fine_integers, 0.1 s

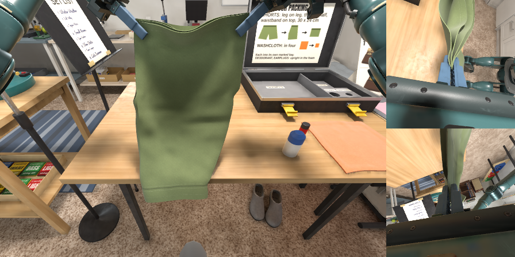R 572 -114 1128, -11 71 -69, -99 -1 14, 4. L 574 122 1121, -11 -70 -70, -99 1 15, 4. Base. Head 0 38. Camera 116 0 1188, 79 0 -62, 0 -100 0
57242,-11365,112771,-17462,18426,8837,389,57369,12201,112123,17637,-16692,5774,390,0,0,0,3,6627

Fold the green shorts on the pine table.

58342,-11346,110941,-17462,18436,8828,0,58414,12323,110225,17644,-16639,5963,0,0,0,0,18,6621
